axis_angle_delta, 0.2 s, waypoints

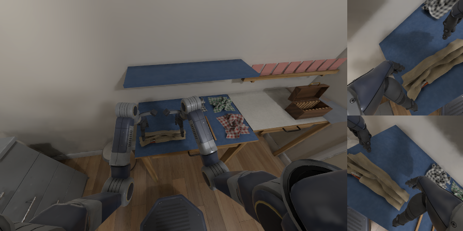R 492 -105 878, -31 3 -95, 95 8 -30, 96, tips 15 -12 123, 21 106 124, 4 107 125, -13 107 122, -28 104 102. L 499 95 879, -30 -3 -95, -95 7 30, 96, tips 15 12 123, 21 -105 125, 4 -106 125, -13 -107 122, -28 -104 103. Base. Head -9 49. Camera 111 -12 1443, 65 -10 -75, -15 -99 0

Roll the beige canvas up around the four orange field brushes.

right position: -0.8 0.5 -0.3; rotation: 0.39 -0.68 0.62 2.1; thumb: 0.0 0.1 0.0; index: 0.0 0.0 0.0; middle: 0.0 -0.1 0.0; ring: 0.0 0.0 0.0; little: 0.0 0.0 0.0
left position: -0.6 -0.6 -0.3; rotation: -0.40 -0.60 -0.70 1.4; gripper: 9.5; thumb: 0.0 0.0 0.0; index: 0.0 -0.2 0.0; middle: 0.0 0.0 0.0; ring: 0.0 0.0 0.0; little: 0.0 0.0 -0.1
base: 0.0 0.0 0.0
head: -0.1 0.0
